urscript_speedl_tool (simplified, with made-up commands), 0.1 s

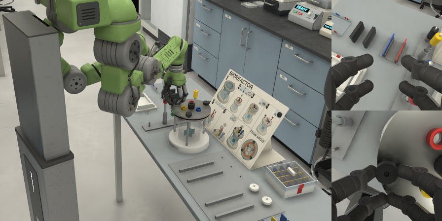R 64 844 1589, 0 100 -1, 84 0 -54, 21, tips 18 -18 147, 18 19 147, -18 6 143, -18 -7 143. L 1 786 1769, 43 75 50, 76 0 -65, 32, tips 18 24 147, 18 -24 147, -18 -25 147, -18 24 147. Base. Camera 1033, 2 49 87, 100 -3 0

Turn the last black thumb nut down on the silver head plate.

right: speedl(in_tool([0.000, 0.000, 0.000, -0.04, -0.04, 0.27]), a=5)
right: rq_move(243)
right: set_thumb([0.000, -0.010, 0.000])
right: set_index([0.000, 0.000, 0.000])
right: set_middle([0.000, 0.000, 0.000])
right: set_ring([0.000, 0.000, 0.000])
left: speedl(in_tool([0.000, 0.000, 0.000, 0.00, 0.00, 0.00]), a=5)
left: rq_move(190)
left: set_thumb([0.000, 0.000, 0.000])
left: set_index([0.000, 0.000, 0.000])
left: set_middle([0.000, 0.000, 0.000])
left: set_ring([0.000, 0.000, 0.000])
set_base([0.000, 0.000, 0.00])
